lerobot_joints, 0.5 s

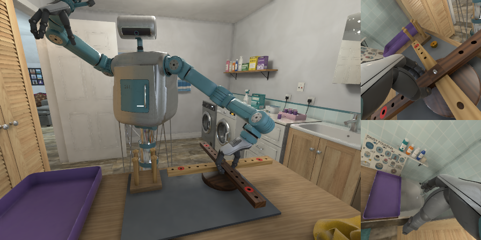R joints 123 20 -79 88 -96 99 -113, 470 -57 570, 0 0 -100, 100 0 0, 96, tips 15 -12 123, 21 106 124, 4 106 125. L joints 5 57 9 55 93 -87 -94, 309 564 84, -8 -4 -100, -54 84 0, 30, tips 16 -24 124, 24 -69 126, 6 -69 125. Torso joints 459. Base. Camera 913 590 431, -91 -34 -25, -35 94 0
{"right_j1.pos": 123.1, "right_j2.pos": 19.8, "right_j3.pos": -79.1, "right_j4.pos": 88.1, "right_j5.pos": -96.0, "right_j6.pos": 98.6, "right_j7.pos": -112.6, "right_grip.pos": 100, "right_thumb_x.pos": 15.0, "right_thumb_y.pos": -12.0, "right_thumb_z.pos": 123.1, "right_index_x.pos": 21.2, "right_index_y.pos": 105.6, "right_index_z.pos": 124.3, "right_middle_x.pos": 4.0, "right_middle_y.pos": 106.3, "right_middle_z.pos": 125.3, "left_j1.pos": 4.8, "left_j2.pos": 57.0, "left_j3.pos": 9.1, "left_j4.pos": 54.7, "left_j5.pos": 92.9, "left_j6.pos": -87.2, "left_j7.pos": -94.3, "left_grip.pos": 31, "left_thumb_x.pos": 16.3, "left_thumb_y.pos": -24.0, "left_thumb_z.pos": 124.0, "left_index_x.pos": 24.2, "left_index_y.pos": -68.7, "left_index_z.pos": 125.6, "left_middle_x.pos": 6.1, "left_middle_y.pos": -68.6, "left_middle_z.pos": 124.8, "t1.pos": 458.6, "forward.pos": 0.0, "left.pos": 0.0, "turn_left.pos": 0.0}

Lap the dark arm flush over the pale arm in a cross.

{"right_j1.pos": 123.1, "right_j2.pos": 19.8, "right_j3.pos": -79.1, "right_j4.pos": 88.2, "right_j5.pos": -96.0, "right_j6.pos": 98.6, "right_j7.pos": -112.6, "right_grip.pos": 100, "right_thumb_x.pos": 15.0, "right_thumb_y.pos": -12.0, "right_thumb_z.pos": 123.1, "right_index_x.pos": 21.2, "right_index_y.pos": 105.6, "right_index_z.pos": 124.3, "right_middle_x.pos": 4.0, "right_middle_y.pos": 106.3, "right_middle_z.pos": 125.3, "left_j1.pos": 5.7, "left_j2.pos": 56.2, "left_j3.pos": 8.3, "left_j4.pos": 53.6, "left_j5.pos": 92.3, "left_j6.pos": -86.8, "left_j7.pos": -95.0, "left_grip.pos": 15, "left_thumb_x.pos": 20.0, "left_thumb_y.pos": -57.0, "left_thumb_z.pos": 111.3, "left_index_x.pos": 21.9, "left_index_y.pos": -49.7, "left_index_z.pos": 119.6, "left_middle_x.pos": 5.6, "left_middle_y.pos": -53.0, "left_middle_z.pos": 119.0, "t1.pos": 458.6, "forward.pos": 0.1, "left.pos": -0.1, "turn_left.pos": 0.0}
